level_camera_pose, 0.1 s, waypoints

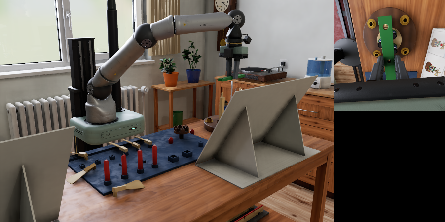R 271 202 1290, -1 100 0, 69 0 -72, 21. Base. Camera 431, 0 26 96, 100 1 0
R568551573499600500569500428021 B500500500

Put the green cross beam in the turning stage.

R568551573499600500569500428000
